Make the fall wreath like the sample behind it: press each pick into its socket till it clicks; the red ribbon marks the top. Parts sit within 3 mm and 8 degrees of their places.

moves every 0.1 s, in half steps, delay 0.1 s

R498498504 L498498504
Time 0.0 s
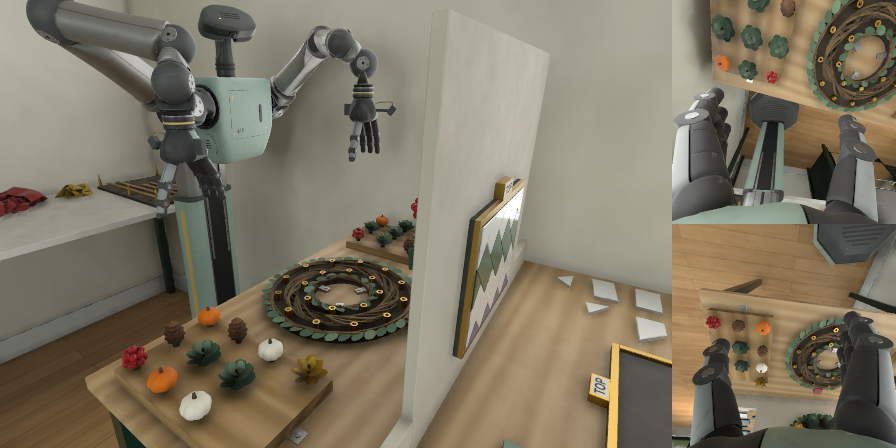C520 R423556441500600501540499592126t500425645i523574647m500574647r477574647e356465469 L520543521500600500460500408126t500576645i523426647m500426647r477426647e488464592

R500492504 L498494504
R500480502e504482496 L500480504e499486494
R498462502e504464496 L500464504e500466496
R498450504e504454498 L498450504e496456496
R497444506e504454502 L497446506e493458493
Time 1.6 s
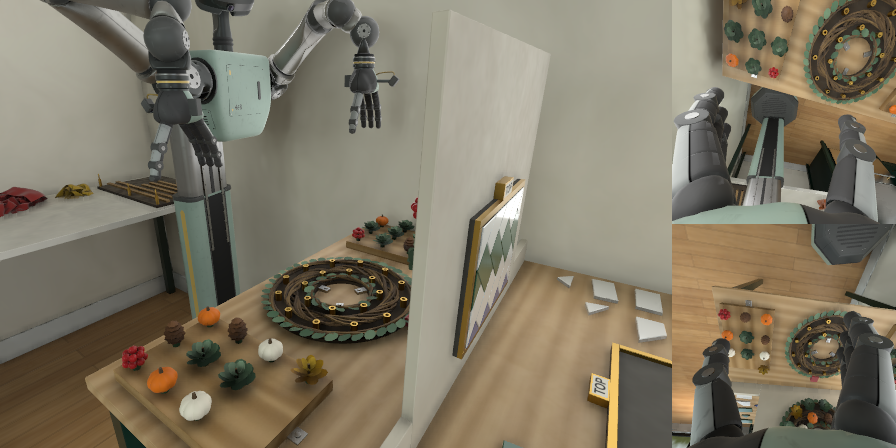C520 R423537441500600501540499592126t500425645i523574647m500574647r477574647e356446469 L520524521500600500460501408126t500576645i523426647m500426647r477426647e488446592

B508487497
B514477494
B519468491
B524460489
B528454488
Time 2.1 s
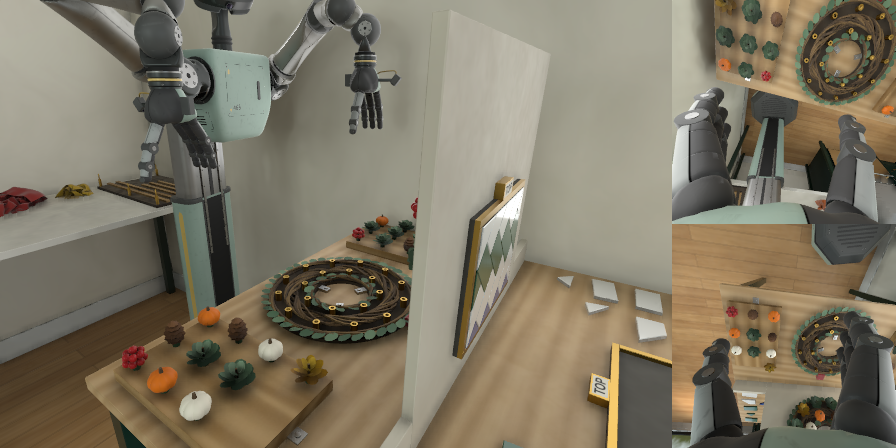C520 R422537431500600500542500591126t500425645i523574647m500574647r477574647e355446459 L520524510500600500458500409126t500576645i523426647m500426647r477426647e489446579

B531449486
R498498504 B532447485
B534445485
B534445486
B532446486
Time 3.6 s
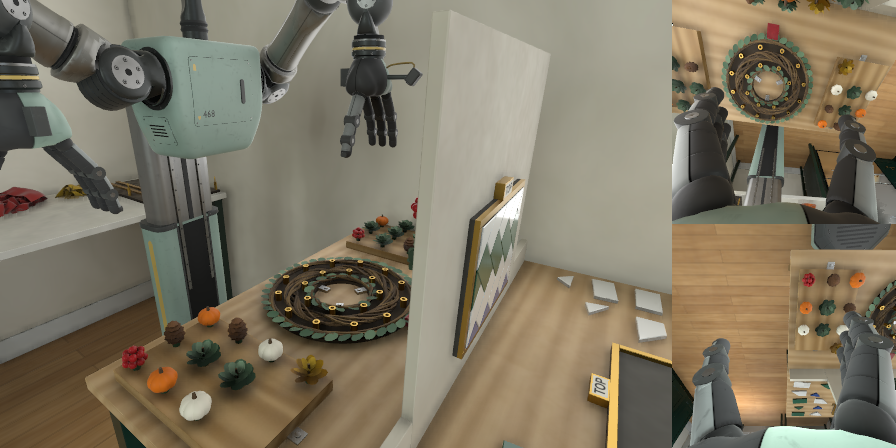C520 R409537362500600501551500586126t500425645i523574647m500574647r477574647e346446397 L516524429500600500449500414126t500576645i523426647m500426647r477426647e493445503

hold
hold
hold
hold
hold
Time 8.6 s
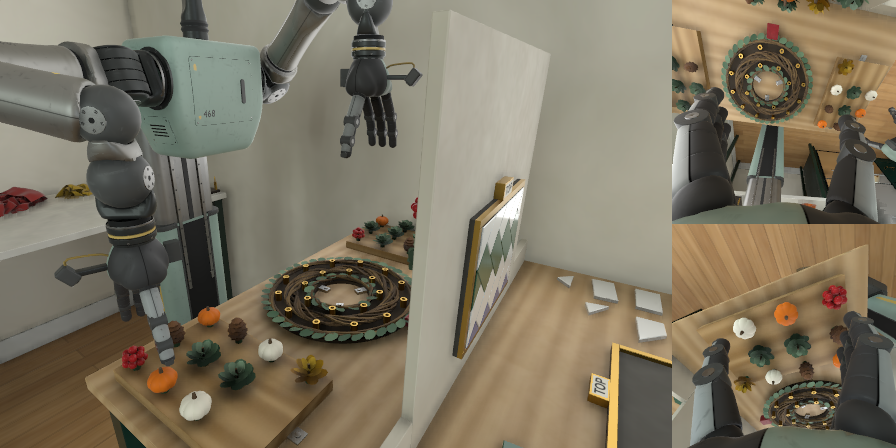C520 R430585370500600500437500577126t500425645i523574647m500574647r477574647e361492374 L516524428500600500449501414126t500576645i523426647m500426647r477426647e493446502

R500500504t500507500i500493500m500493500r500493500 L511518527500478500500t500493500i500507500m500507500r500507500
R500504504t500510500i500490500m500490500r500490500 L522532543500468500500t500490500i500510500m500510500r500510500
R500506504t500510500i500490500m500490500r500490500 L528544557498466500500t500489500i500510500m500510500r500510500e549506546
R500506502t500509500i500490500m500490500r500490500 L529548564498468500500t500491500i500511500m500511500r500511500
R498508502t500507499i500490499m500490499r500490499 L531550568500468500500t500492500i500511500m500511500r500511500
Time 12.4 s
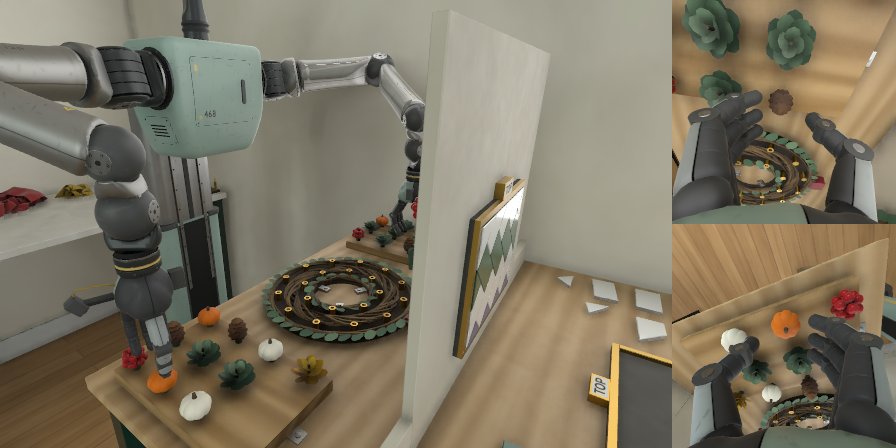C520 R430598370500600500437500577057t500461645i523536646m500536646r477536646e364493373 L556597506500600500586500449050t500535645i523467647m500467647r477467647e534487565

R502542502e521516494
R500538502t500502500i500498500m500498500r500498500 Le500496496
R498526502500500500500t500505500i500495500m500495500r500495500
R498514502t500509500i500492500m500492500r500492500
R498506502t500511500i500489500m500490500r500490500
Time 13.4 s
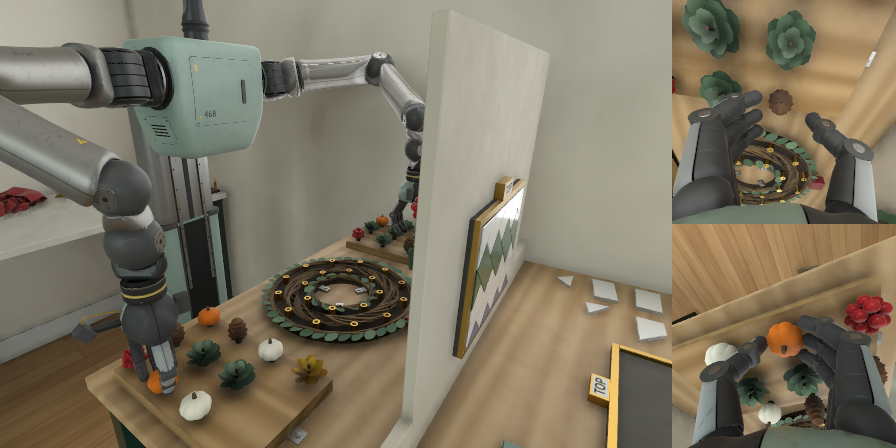C520 R431608370500600500437500577038t500473644i523523646m500529647r477524646e368496372 L557597506500600500586500449050t500535645i523467647m500467647r477467647e533486565

Rt500524490i500490497m500479494r500490497
Rt500525490i500489497m500472492r500489497
hold
hold
R500474502
R500450502
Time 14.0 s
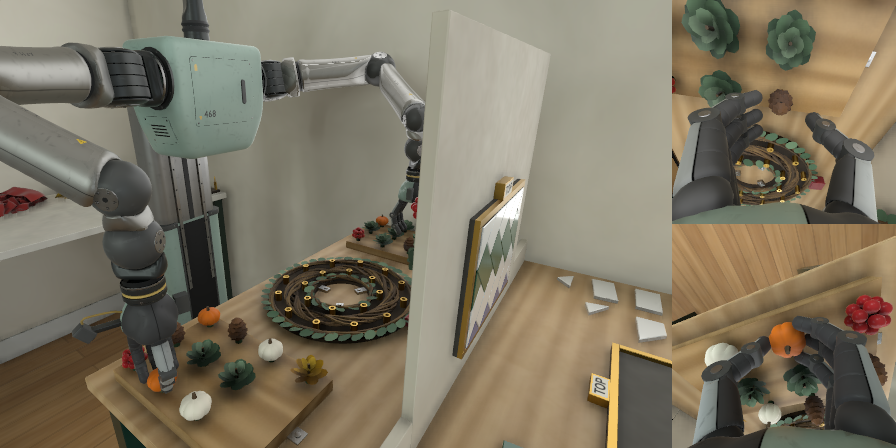C520 R431608370500600500437500577036t500477643i523518645m500530647r477518645e368496372 L557597506500600500586500449050t500535645i523467647m500467647r477467647e533486565

R502428504
R509416511
R529422525
R552438540
R571462552 L500500502
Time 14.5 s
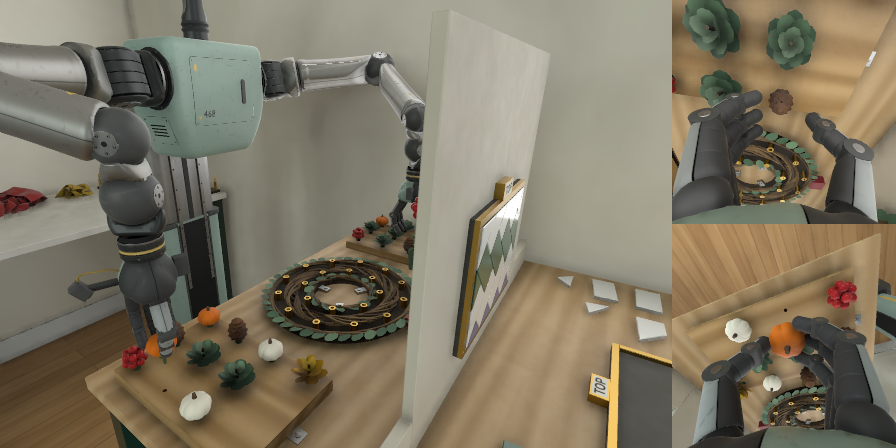C520 R433590372500600500437500577036t500476643i523518645m500530647r477518645e365492373 L556597506500600500586500449050t500535645i523467647m500467647r477467647e533486565

R582482559
R584494563
R580498563
R580498561
R580498563
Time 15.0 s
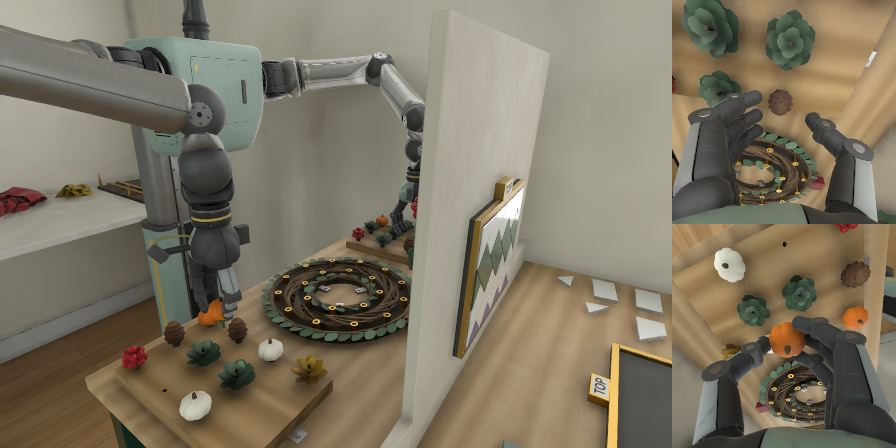C520 R455585387500600500437500577036t500476643i523518645m500530647r477518645e388488370 L557597506500600500586500449050t500535645i523467647m500467647r477467647e534486565

R580498561e601492517
R582500561e602492523
R582498561e601484531
R580498561t500525490i500491497m500472491r500491497e600480539
R582498561e594488542
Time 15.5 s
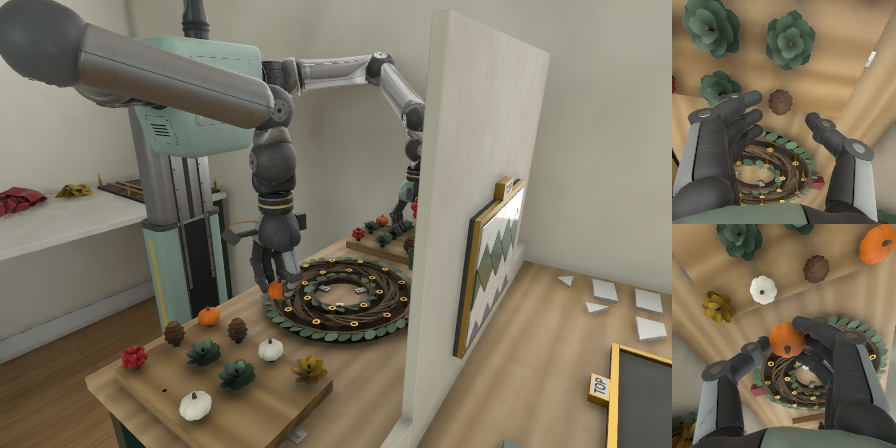C520 R477585404499600500437500577036t500476643i523518645m500530647r477518645e415486376 L557597506500600500586500449050t500535645i523467647m500467647r477467647e533486565

R580498559e589500548
R580498561e589506554
R580496561e581506555
R580498561e580508563
R576500559
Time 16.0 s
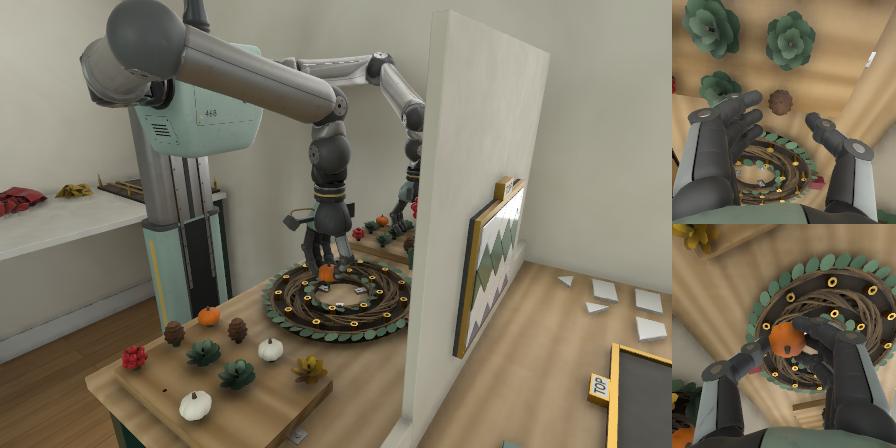C520 R500585421499600500437499577036t500476643i523518645m500530647r477518645e440484389 L557597506500600500586500449050t500535645i523467647m500467647r477467647e533486565

R567504550
R552508538
R532514524
R515518512
R504512504
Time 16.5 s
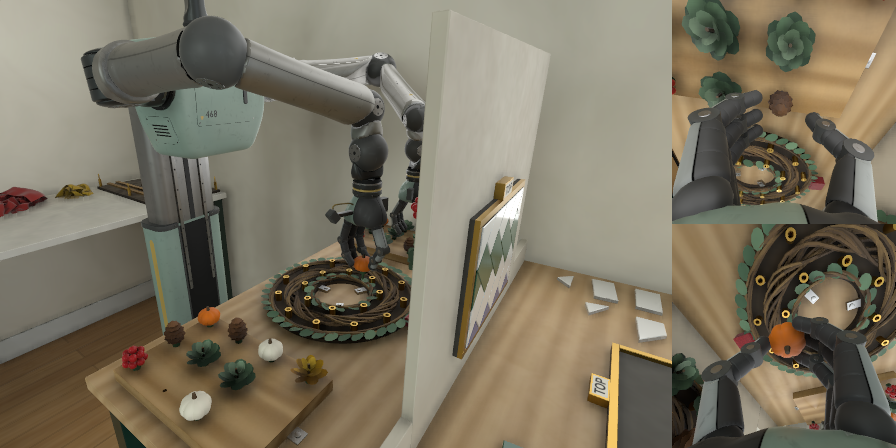C520 R516587433499600500437499577036t500476643i523518645m500530647r477518645e454488403 L557597506500600500586500449050t500535645i523467647m500467647r477467647e533486565

hold
hold
hold
Rt500524491m500472490
hold
R496500498
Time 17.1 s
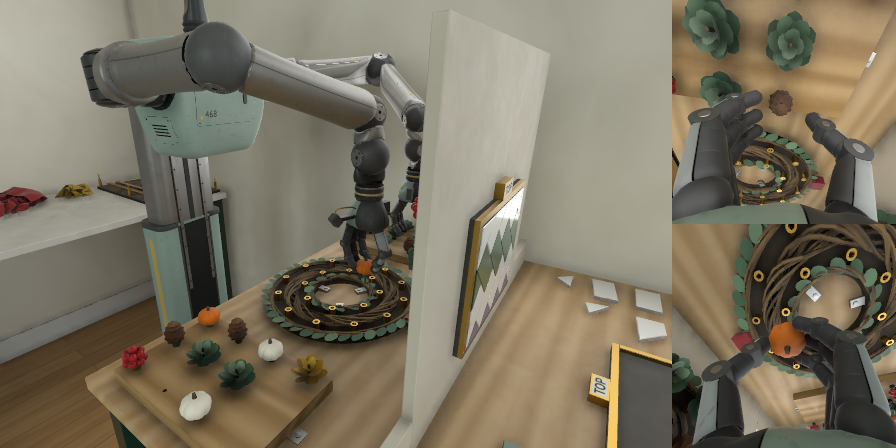C520 R517589434500600500437500577036t500476643i523518645m500530647r477518645e455489404 L557597506500600500586500449050t500535645i523467647m500467647r477467647e533486565

hold
R496498498
hold
hold
R494532499 L496516498
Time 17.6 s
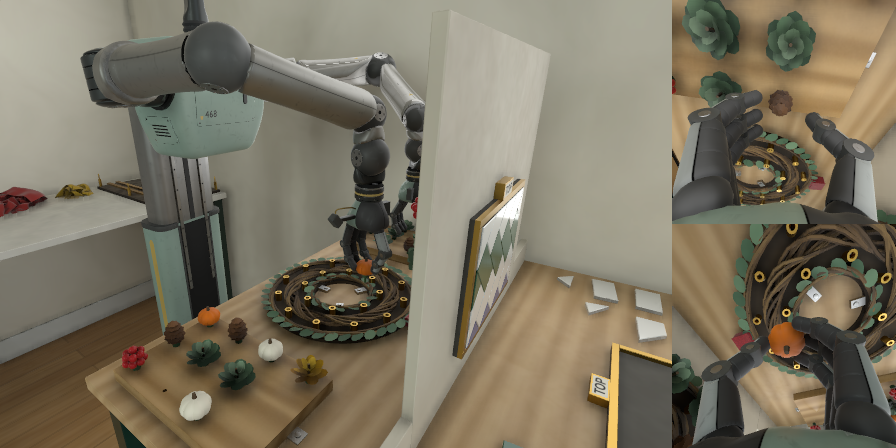C520 R517589433500600500437500577036t500476644i523518645m500530647r477518645e455489404 L557597506500600500586500449050t500535645i523467647m500467647r477467647e533486565

R494562499 L496534496
R494566499 L496540496
R498548498 L498534498
R496532500 L498522500498500498500
R496520500 L496512502
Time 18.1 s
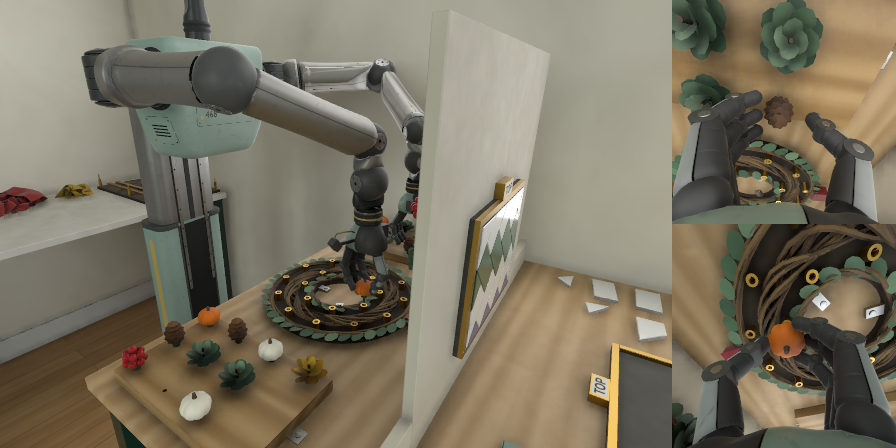C520 R517603433499600500437499577036t500476644i523518645m500530647r477518645e456497405 L557606505500600500586500449050t500535645i523467647m500467647r477467647e534491563

R496508500 L496504500
R496502500
hold
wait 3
L496496500
hold
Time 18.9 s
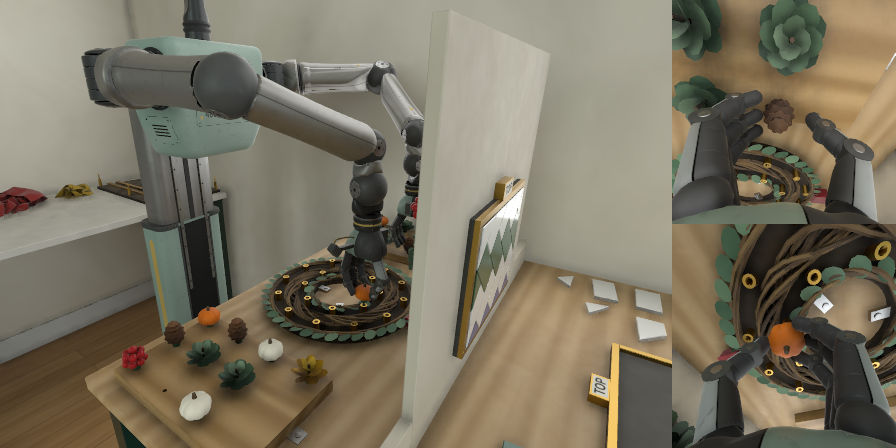C520 R517605433500600500437500577036t500476644i523518645m500530647r477518645e456499406 L556607505500600499586499449050t500535645i523467647m500467647r477467647e534492563

hold
L496498500
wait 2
R496514500
R496528500 Lt500499500i500502500m500502500r500502500
R498522500 Lt500495500i500505500m500505500r500505500
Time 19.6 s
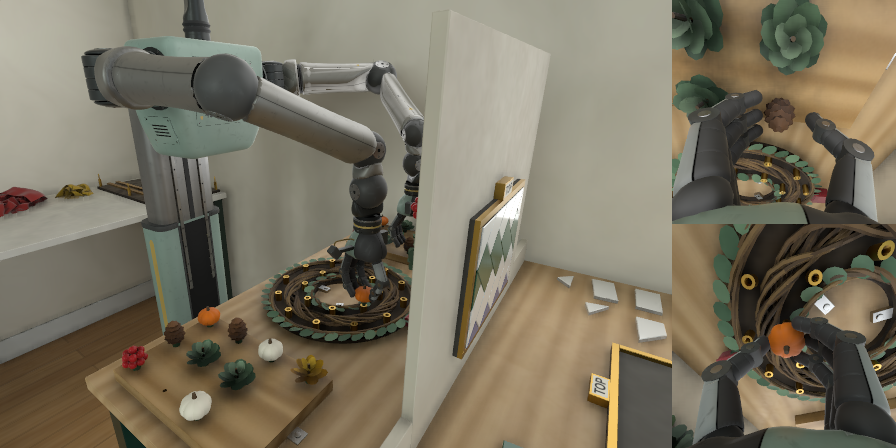C520 R516607433500600500437499578036t500476644i523518645m500530647r477518645e456499406 L556607505500600499586499449050t500535645i523467647m500467647r477467647e534492563

Rt500524491i500492498m500472489r500492498 Lt500492500i500509500m500509500r500509500
Lt500489500i500511500m500511500r500511500
R498510498500500500500 Lt500488500i500512500m500512500r500512500
Lt500489500i500505500m500505500r500505500
Lt500502500i500505500m500500499r500505500
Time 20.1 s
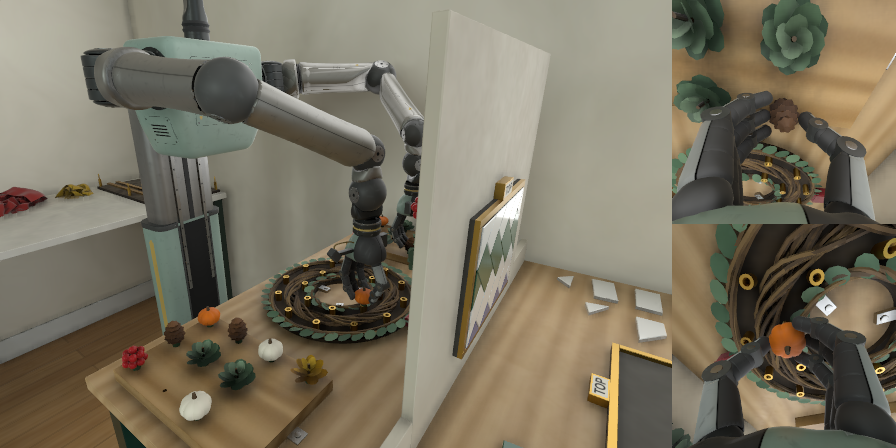C520 R517608433500600500437500578036t500477643i523518645m500530646r477518645e457500406 L556607505500600499586499449032t500525645i523480647m500476648r477480647e534492563

Lt500495498i500502499m500507498r500502499
Lt500484494i500508497m500514496r500508497
Lt500472488i500512495m500518494r500512495
R496508500 Lt500471486i500512495m500520493r500512495
R496500500 Lt500473487i500511496m500525491r500509496
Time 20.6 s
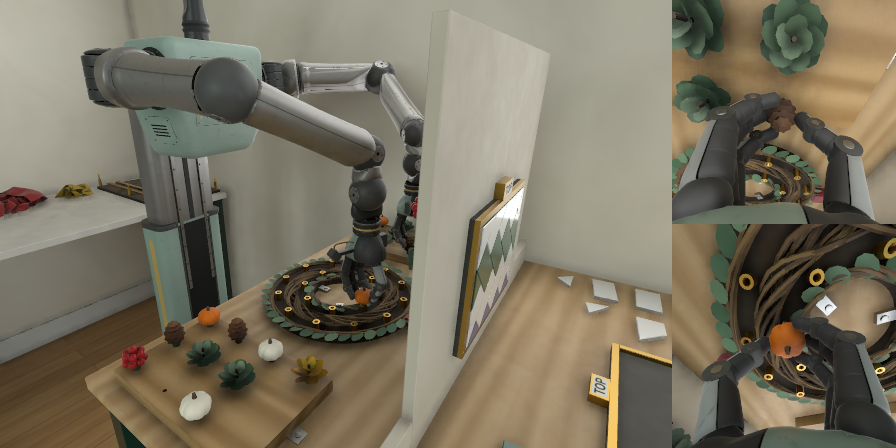C520 R517608433500600500437501578036t500477643i523518645m500530646r477518645e457501406 L556607505500600499586499449029t500520644i523487645m500473648r477490643e534492563

R496490500 Lt500476489m500528491r500505499
R498490500 Lm500529490
R498490500 Lr500502500
hold
hold
R498494498t500512497i500495499m500485496r500496499 L496474502t500478491i500509497m500528491r500501500
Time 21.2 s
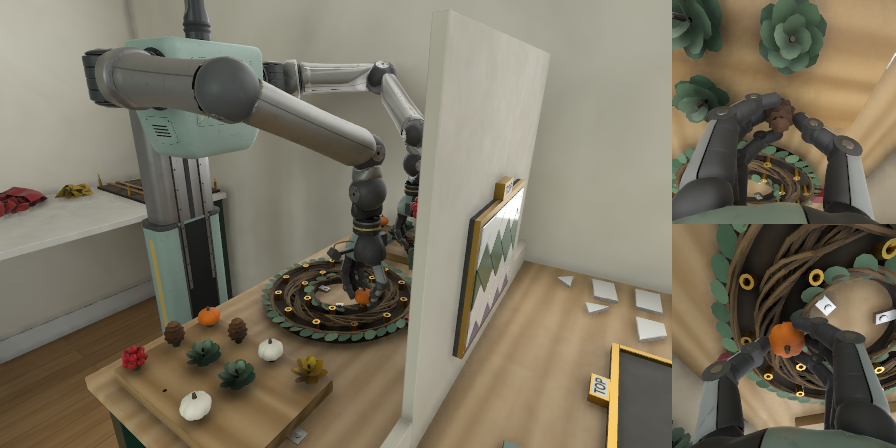C520 R517607434500600499437500578036t500476644i523518645m500530647r477518645e457500406 L556607505500600499586499449029t500519643i523487644m500473648r477493643e534492563

R498496498t500500499i500499500m500499500r500499500 L496454502
Rt500499500i500501500m500501500r500501500 L498464500
R498498500 L498486500t500479491m500527491
Rt500499500i500501500r500501500 Lt500480491i500508497r500500499
R496494500m500500499 L498492498t500480492m500526491r500499500
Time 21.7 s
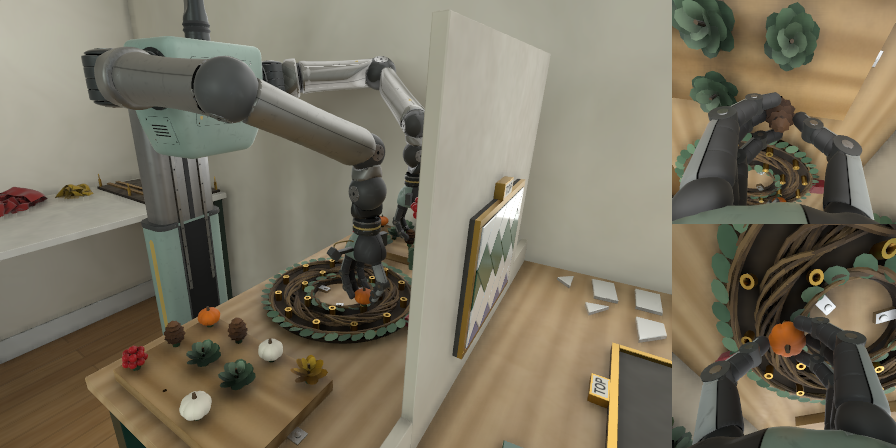C520 R517607433500600500437500578041t500474644i523520646m500533647r477520646e457500406 L556601506500600499586499449029t500520644i523488645m500473648r477493643e534489565

R496474500t500495500i500505500m500504500r500505500e502482500 L494460495t500481492i500507497
R496452500t500491501i500515500m500508500r500514500e496466498 L491426489
R489434495t500489501i500518500m500509500r500517500 L480422466
R478430483i500512501m500505500r500512501 L464438440e497468449
R458444461i500505500m500501499r500505500 L457462417
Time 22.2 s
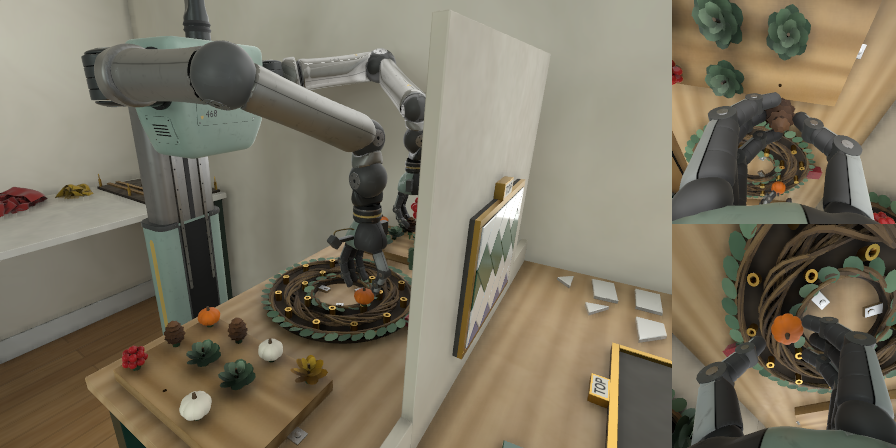C520 R516598433500600500437500578054t500467645i523532646m500539647r477531646e455494404 L555589502501600499586499449029t500520644i523487645m500473648r477492643e533483565

R436470439m500499500r500501500 L454484406
R427488430m500498500 L450496404
R427496430m500497500 L452498406
R425500431m500497500 L452498408
R425500431e433492454 L451498410500500502500
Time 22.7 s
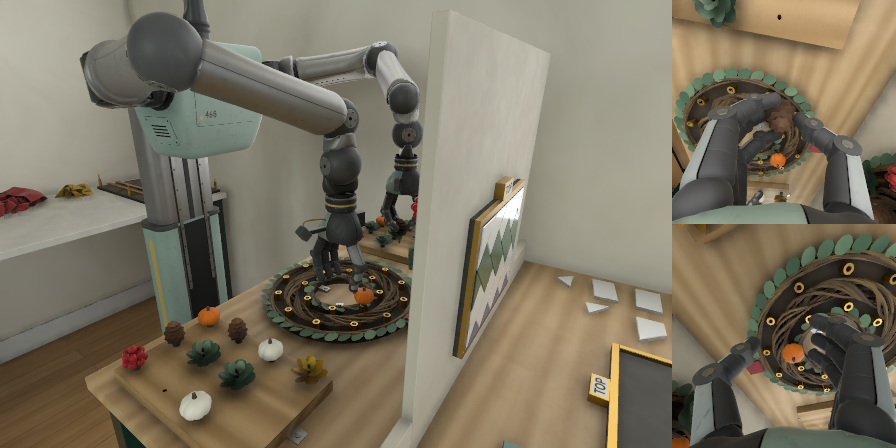C520 R501590418500600500437500578059t500463645i523537646m500539647r477536646e440488389 L543584478501600500586499449029t500520644i523487645m500473648r477492643e532481544

R425498431 L451498410
R427498432m500499500 L453500410
R427500432 L460506423
R429502434 L468508440
R441510447 L480514464
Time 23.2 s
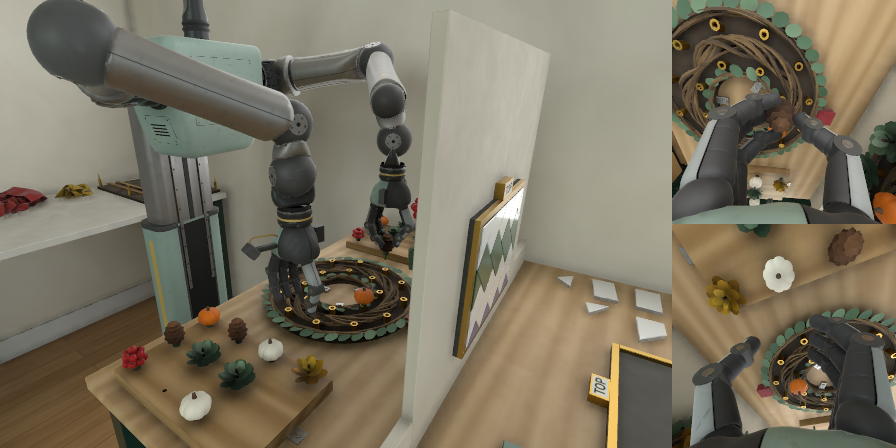C520 R481591398500600500437500577057t500463645i523537646m500537647r477536646e418486376 L531585453500600500586500449029t500520644i523487645m500473648r477492643e525484521

R458520463 L490516483
R474524479 L496510496
R489524491e502506500 Lt500482493r500499501
R496514498e510504503
Le496494496
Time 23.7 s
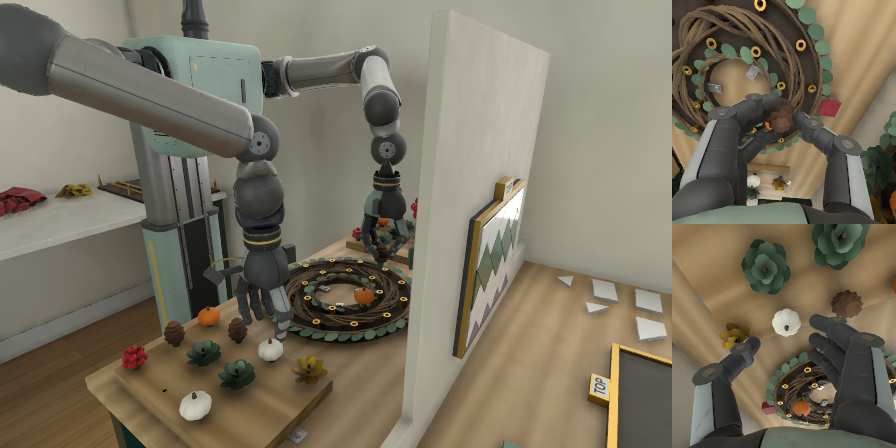C520 R471596388500600500437500577057t500463645i523537646m500537647r477536646e408488373 L529588447500600500586500449029t500520644i523487645m500473648r477492643e523486516

hold
hold
hold
R500498504
R501498506 L502500504
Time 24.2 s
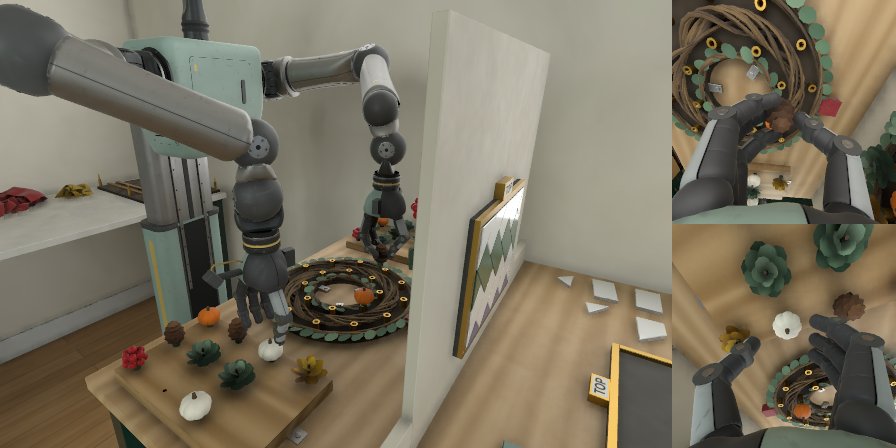C520 R471597388500600500437500577057t500463645i523537646m500537647r477536646e408489373 L528587447500600500586500449029t500520644i523488644m500473648r477492643e523485515

R501498508 L503500506t500483494r500498501
R501498506
hold
hold
R498502502 L500504502
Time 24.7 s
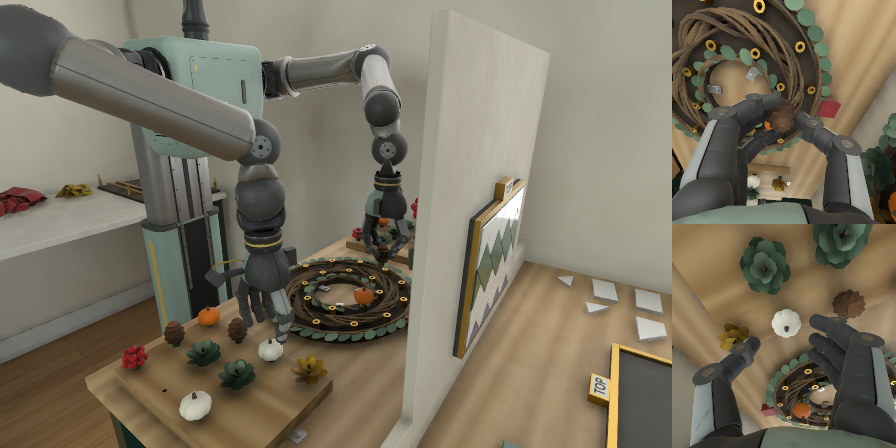C520 R472597389500600500437500577057t500463645i523537646m500537647r477536646e408489373 L529588448500600500586500449029t500520644i523488644m500474648r477492643e523485516

R498518502 L500534502i500506498r500499500
R500536502 L502564504
R500542502 L502566504r500499501
R500538502 L500548504t500483494
R500526504 L498532502
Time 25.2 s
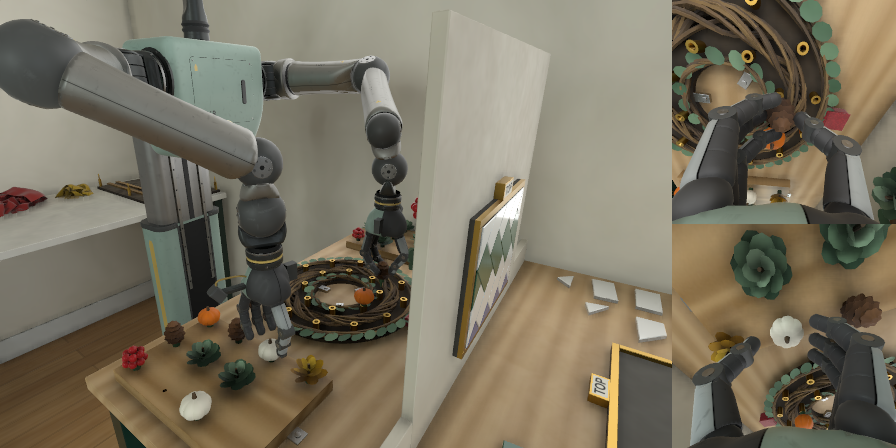C520 R472604389500600500437500578057t500463645i523537646m500537647r477536646e410492373 L530600448500600500586500449029t500520644i523488644m500474648r477492643e522492514

R498514504 L498520504
L498510504
R498500502 Lt500484494i500505499m500524492r500498501
hold
hold
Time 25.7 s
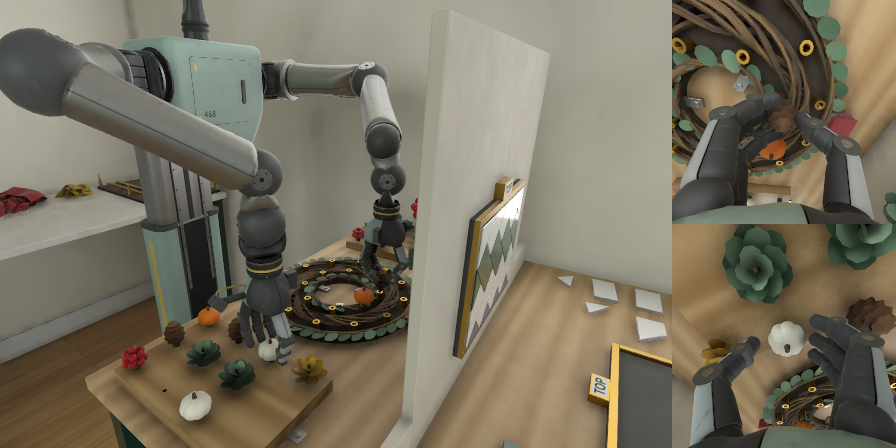C520 R471608389500600500437500577057t500463645i523537646m500537647r477536646e411495374 L529604448500600500586500449029t500521645i523488645m500474648r477492644e522496513

R500498504 Lt500485495r500497501
hold
hold
Lt500486495i500503499m500523493
Lt500491497i500500499m500519494r500497501
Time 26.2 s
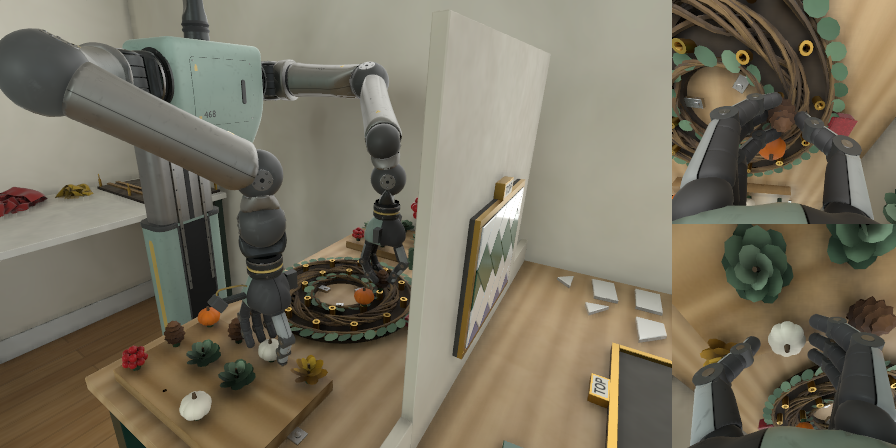C520 R472608389500600500437500577057t500463645i523537646m500537647r477536646e411495374 L529604448500600500586500449029t500521645i523488645m500474648r477490644e522496513

hold
Lt500491497i500499500r500499500
Lt500490497i500501500
L498506504t500488496r500501499
L498522504m500519494
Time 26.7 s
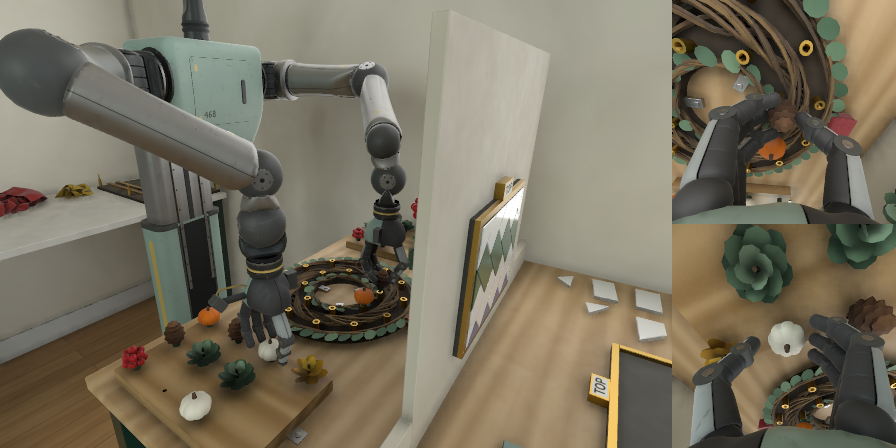C520 R472608389500600500437500577057t500463645i523537646m500537647r477536646e411495374 L529604448500600500586500449030t500522645i523488645m500475647r477489645e522496513

Rt500504500i500497500m500497500r500497500 L500526502r500501500
Rt500507500i500493500m500493500r500493500 Lt500488496i500502500m500520494
Rt500510500i500490500m500490500r500490500 Lt500483493i500504498m500517496r500503499
Rt500512500i500489500m500489500r500489500 Lt500480492i500506498m500519496r500504499
Rt500511500i500488500m500488500r500489500 Lt500479491i500507498m500521495r500505498
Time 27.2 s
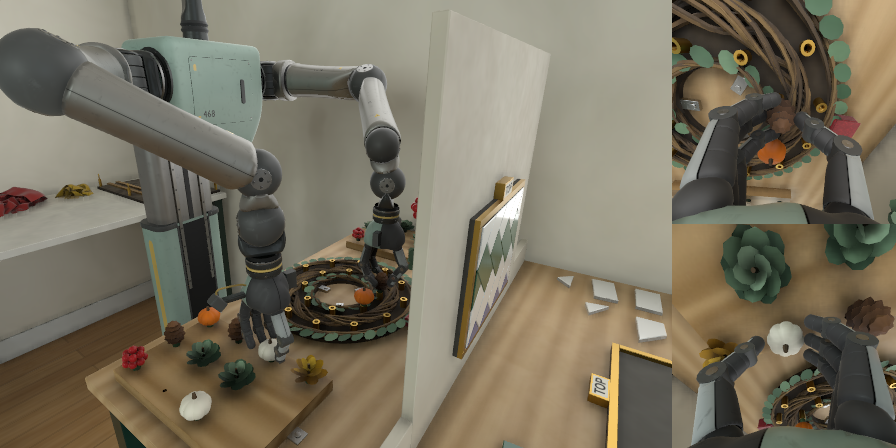C520 R471608389500600500437500577043t500469645i523530646m500530647r477529646e411495374 L529606448500600500586500449029t500520644i523487645m500473647r477490644e521498512

Rt500507498i500497499m500496499r500498499 Lt500480491i500508497
Rt500517494i500495498m500490497r500495498 Lt500481492i500509497
Rt500527488i500491496m500483494r500491496 Lt500482493
Rm500480494r500490497 L500506502
Rt500526489i500489497m500473492r500487497 L500496502
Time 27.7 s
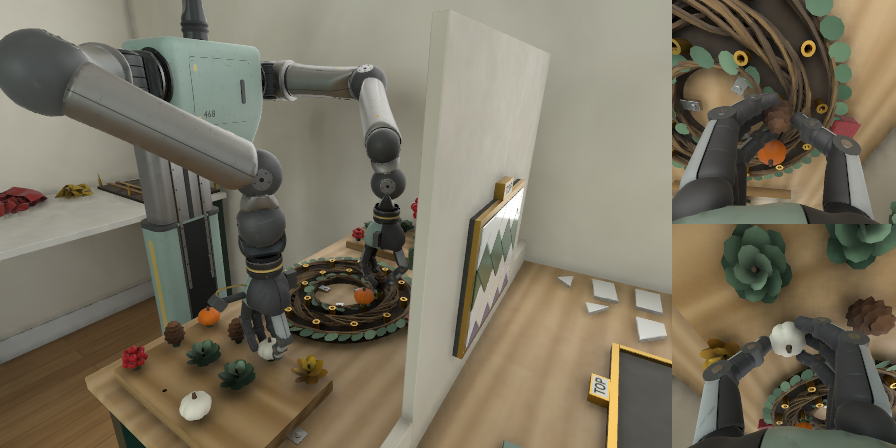C520 R471608389500600500437500577037t500478643i523520645m500532647r477521645e411495374 L529606448500600500586500449029t500517643i523486645m500471648r477489644e521498512

Rm500472492 L500492502
hold
hold
Lt500484493i500509497
Li500508497m500523494r500504498
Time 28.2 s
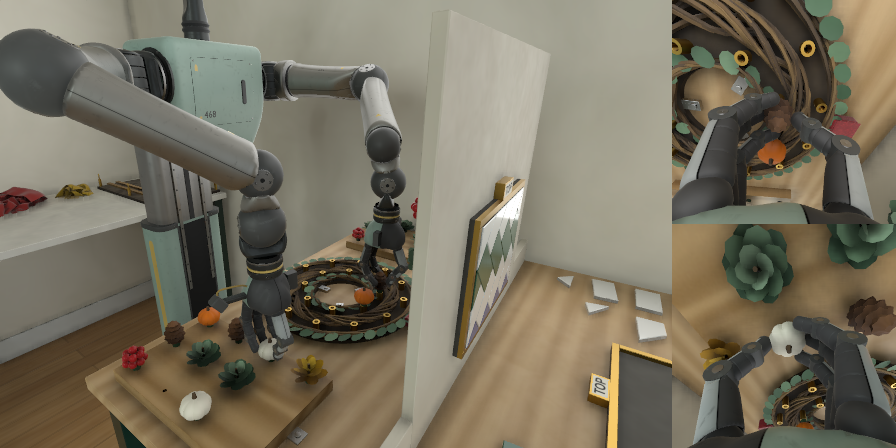C520 R472608389500600500437500577036t500477644i523519645m500531647r477519645e411495374 L529606448500600500586500449029t500517643i523486646m500470649r477489644e522497513

Lt500485494
Lr500503499
L500494502
hold
R498498502
Lt500486494i500507497m500522494
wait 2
R500472502 L500498502t500493498i500504499m500511498r500501500
R500452502 L500500502t500499500i500501500m500501500r500499500
R500462502e498480500 L500500502t500501500i500499500m500499500
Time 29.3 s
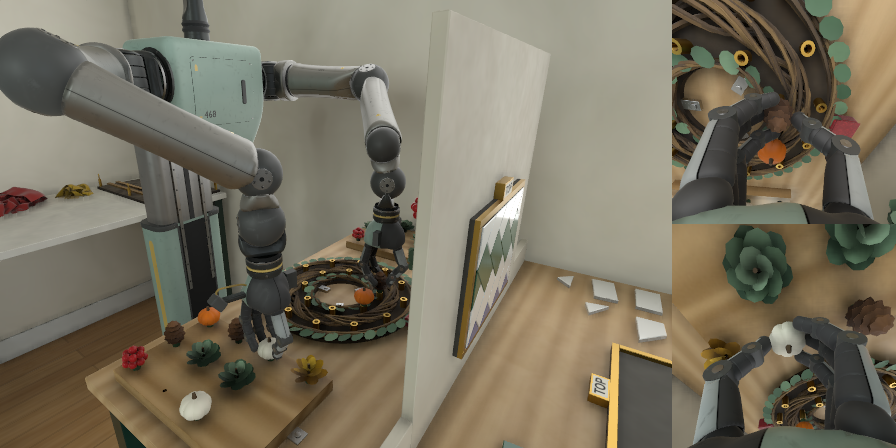C520 R471606389500600500437500577036t500477644i523519645m500531647r477519645e410494373 L529606448500600500586500449029t500517643i523486646m500470649r477489645e522497513

Re508488503
R500498502 Lt500501500i500499500r500499500
R500492502t500525490i500492498m500473491 L498496502t500502500i500499500m500500499
R501458506 L498476502t500506500i500495500m500496499r500494500
R508424517 L500452504t500510501i500486500m500495499r500483501
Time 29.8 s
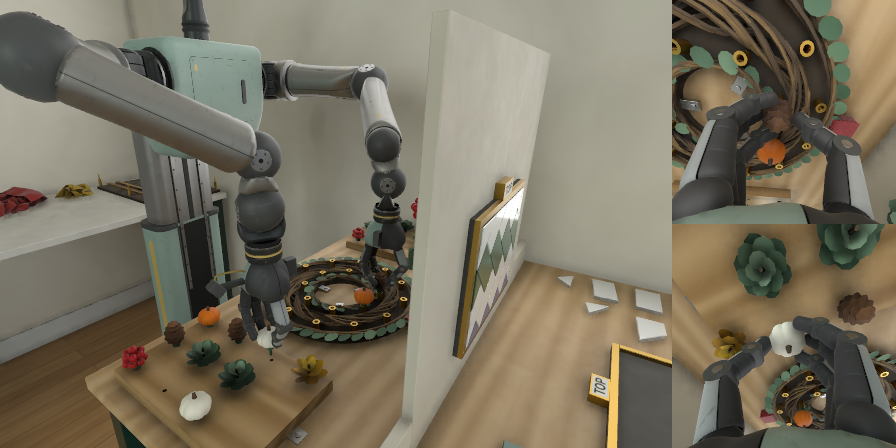C520 R471601389500600500437500577036t500477644i523519645m500531647r477519645e409490373 L529606448500600500586500449034t500519644i523484646m500467649r477488645e522497513

R525420543 L507430513t500513501i500481499m500493499r500479501
R543442569 L517430530500498500500t500503501i500495500m500504499r500493501
R559466587 L543450553500486500500t500503500i500499500m500503499r500497500
R564488594e590494538 L563478571500472500500t500505500i500499500m500500499r500498500
R564498596e590498542 L572492580500466500500t500508500i500494500m500494499r500493500e525494563
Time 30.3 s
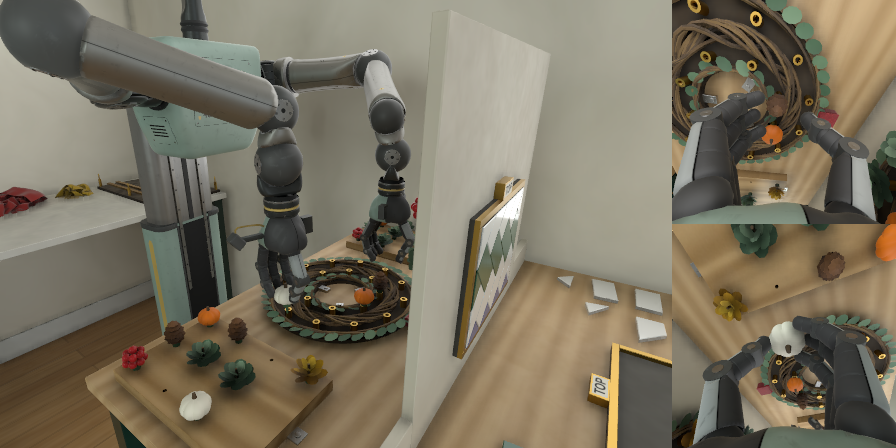C520 R480585401501600500437501577036t500477644i523518645m500531647r477519645e417484377 L534591453501600500588499453045t500529645i523471646m500466647r477472646e526488521

R562498593e587504548 L570496582500466500500m500495500e522494561
R558498591e583508551 L566498580500466500500m500498500
R558498593e580506557 L566498582500466500500m500501500
R560498593 L570498582500466500500m500502500
R560498591t500524490i500493498r500490496 L568498580500468500500m500503500
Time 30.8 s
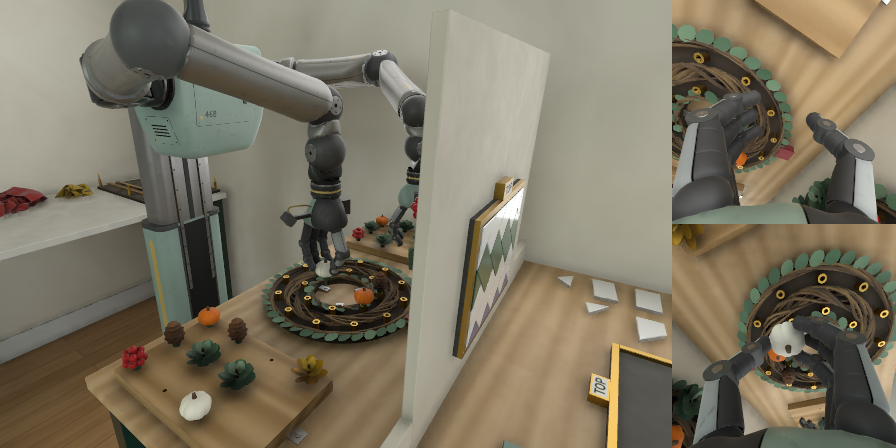C520 R497585427500600500437500578036t500477644i523518645m500531647r477519645e440484390 L553590475501600499599499483057t500536645i523465646m500461647r477466646e532487540

R560498591 L568498580500466500500m500503500
R560500593e571498586 L570498582500466500500
R560498593e564488592 L568500582502466500500
R559498587e556494593 L566498580502466500500
R548504574 L564498577500466500500
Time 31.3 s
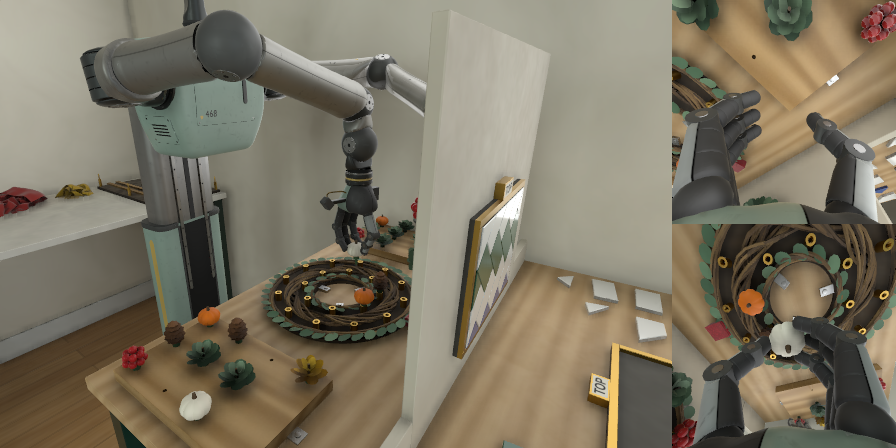C520 R514585452500600500437500578036t500477644i523518645m500531647r477519645e460484412 L572590497500600500599500515054t500536645i523465646m500464647r477465646e534488554

R538506558 L566498578500466498500
R524514539 L566498578500466498500
R512516519 L564500575500466500500
R503512506 L553510564500466500500
L539520549502468500500
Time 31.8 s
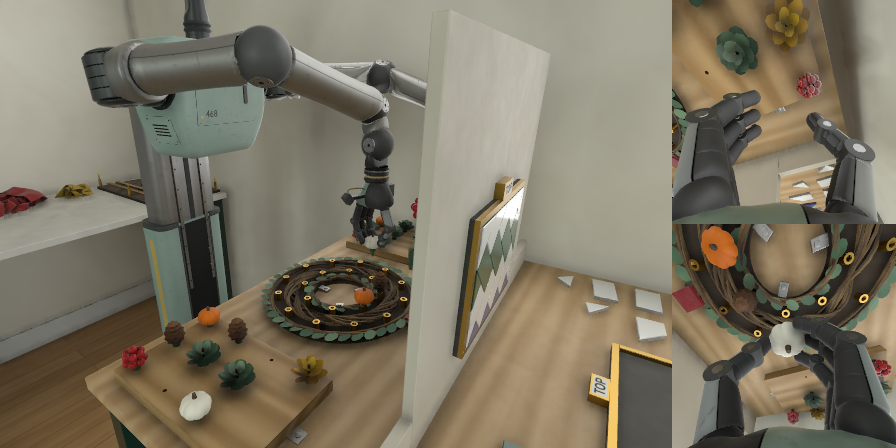C520 R524588466499600500437500578036t500477644i523518645m500531647r477519645e468487427 L591591519500600499589501546054t500536645i523465646m500465647r477465646e534492560

L523524529502474498500
L507522511500482498500
L498512504500490498500
L496502502
L496498500500500500500
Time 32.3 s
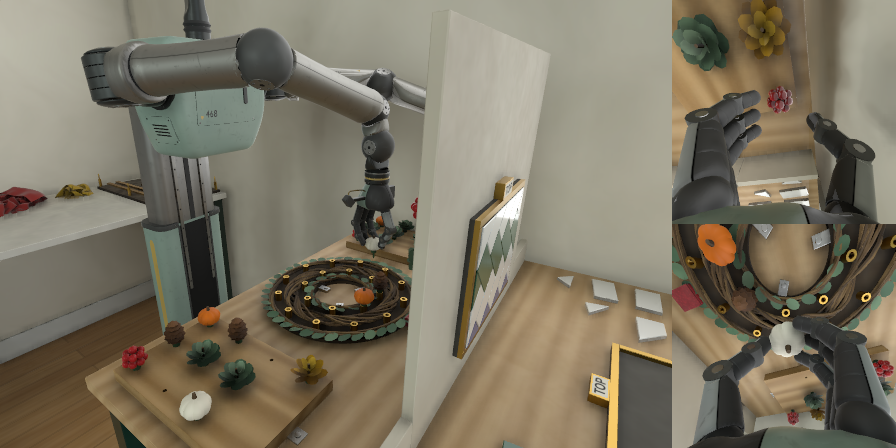C520 R524589466500600500437500578036t500477644i523518645m500531647r477519645e468487427 L597597526500600500577500563054t500536645i523465646m500465647r477465646e534497558

R496498500
hold
hold
hold
L494496499
R494498497 L492496497
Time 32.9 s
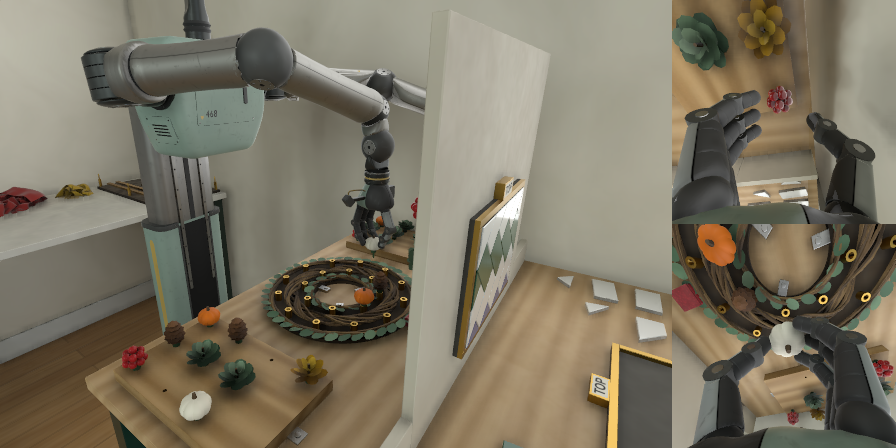C520 R524589467500600500437500578036t500477644i523518645m500531647r477519645e468487427 L597597526500600500577500563054t500536645i523465646m500465647r477465646e534498557

hold
hold
hold
R496532500 L494518499
R496566500 L494538499
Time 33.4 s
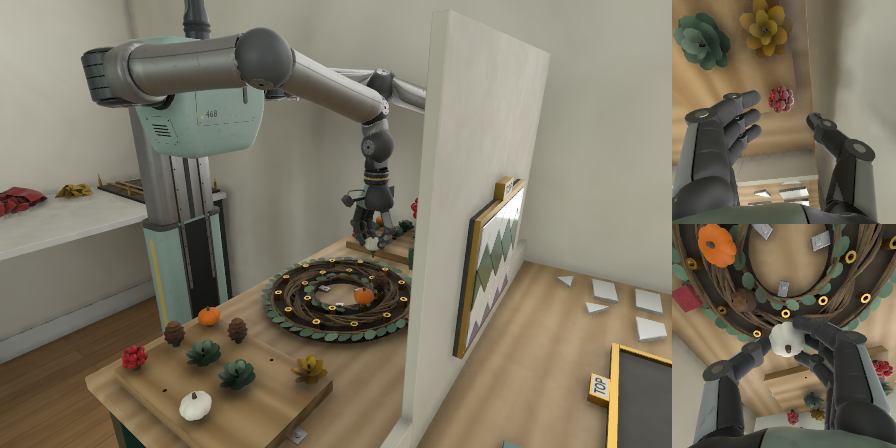C520 R524589466500600500437500578036t500477644i523518645m500531647r477519645e467487427 L597597525500600500577500563054t500536645i523465646m500465647r477465646e534498557

R496568498 L496546500
R500548498t500524491m500472490 L498538498
R498532500 L494526499
R494522501 L494514501
R496508500
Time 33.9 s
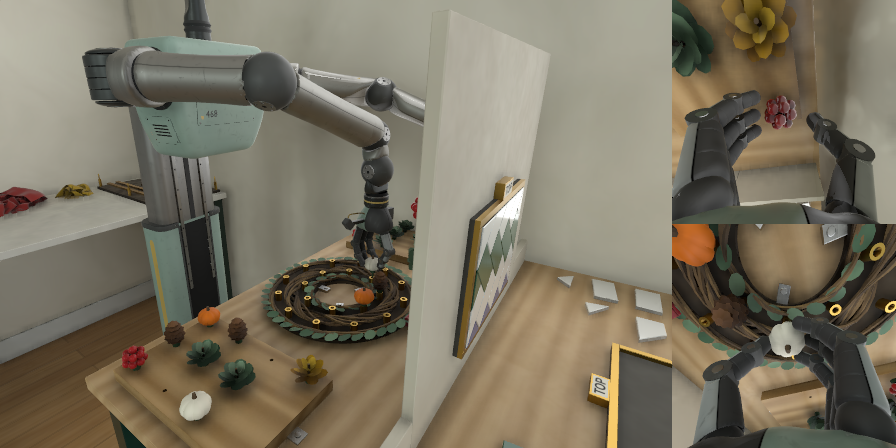C520 R524604466500600500437500578036t500476644i523518645m500530647r477518645e469497429 L597607525500600500577500563054t500536645i523465646m500465647r477465646e534504554

hold
hold
hold
R496516500
R496528500 Lt500499500i500501500m500502500r500501500
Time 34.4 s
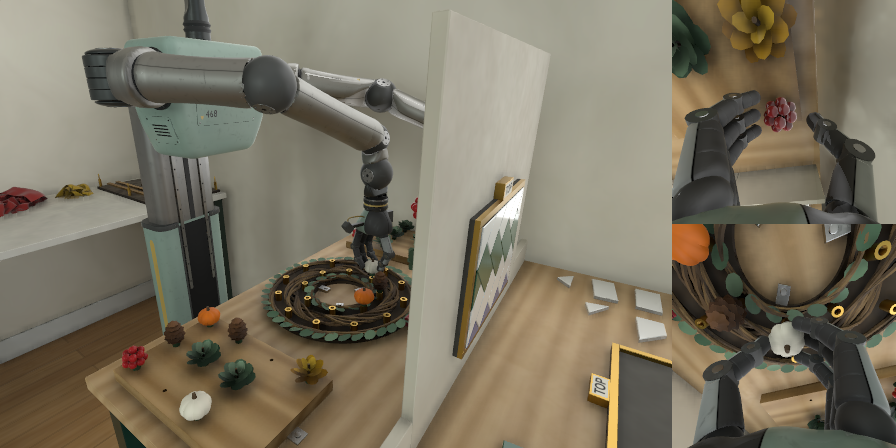C520 R524605466500600500437500578036t500476644i523518645m500530647r477518644e469498430 L597608525500600500578500563054t500536645i523465646m500465647r477465646e533505553

R496522500m500474491r500492498 Lt500495500i500505500m500505500r500505500
Rt500527488i500493498m500480496 Lt500492500i500508500m500508500r500508500
Lt500489500i500511500m500511500r500511500
Lt500488500i500511500m500512500r500512500
Lt500497500i500501500m500502500r500501500
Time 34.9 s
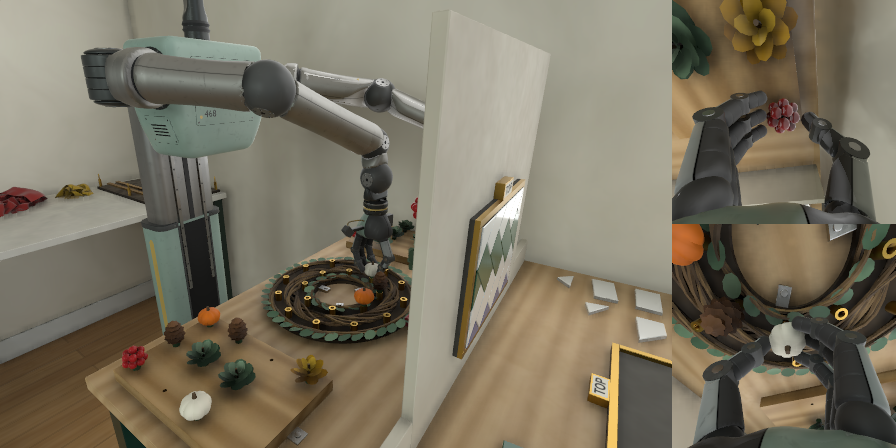C520 R524607466500600500437500578036t500477644i523518645m500531647r477518645e469500430 L597608525500600500578500563037t500528645i523474646m500473647r477474646e533505553

Rt500527488i500492497m500478495r500491497 Lt500488496i500504499m500507498r500504499
Lt500478491i500509497m500514495r500508497
R494512501 Lt500473488i500513496m500518494r500513496
R494502501 Lt500477490m500521494r500510497
R494494501 Lt500476490i500509498m500529491r500511497
